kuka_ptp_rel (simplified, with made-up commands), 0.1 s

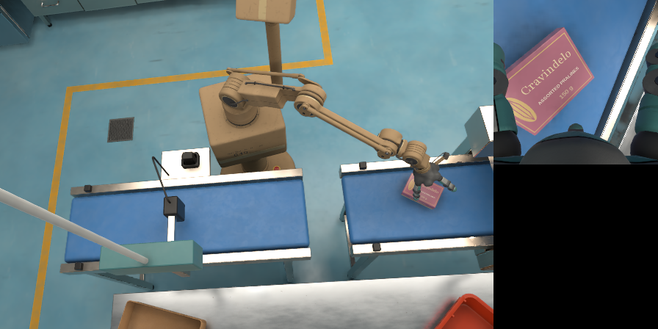R joints -50 68 108 -3 56 65, 598 674 108, 39 41 -82, 91 -30 28, 133, tips 0 -80 120, 70 40 120, -70 40 120. Torso joints 159. Camera 1004 4 1707, -40 -2 -92, 22 97 -12

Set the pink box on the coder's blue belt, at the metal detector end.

PTP_REL {A1 0.12, A2 1.93, A3 -0.09, A4 0.12, A5 0.22, A6 -0.14}
